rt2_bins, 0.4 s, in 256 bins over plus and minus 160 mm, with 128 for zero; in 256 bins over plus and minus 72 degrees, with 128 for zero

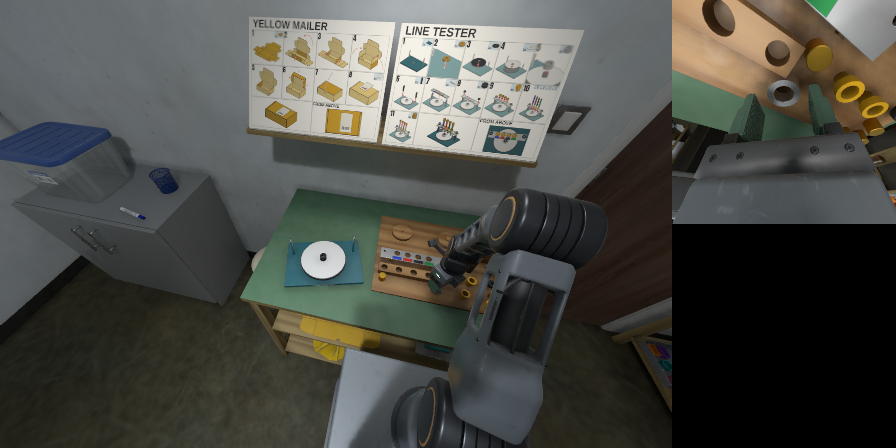R 464 -72 55, 0 1 -100, 65 -76 -1, 56. Base. Camera 17 184 774, 65 15 -74, 22 -98 0

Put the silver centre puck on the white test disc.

0 128 128 112 128 128 128 104 128 128 128
